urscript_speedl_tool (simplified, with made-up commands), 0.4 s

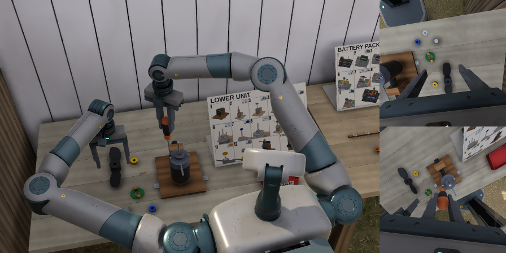R -118 1114 1136, 0 100 0, 88 0 -47, 29. L -327 1259 1100, 0 100 0, -98 0 -18, 99. Camera 2287, -2 70 71, 100 3 0

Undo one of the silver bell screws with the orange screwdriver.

right: speedl(in_tool([0.000, 0.000, -0.001, 0.01, -0.01, 1.09]), a=5)
right: rq_move(255)
left: speedl(in_tool([0.000, 0.000, 0.000, 0.00, 0.00, 0.00]), a=5)
left: rq_move(59)
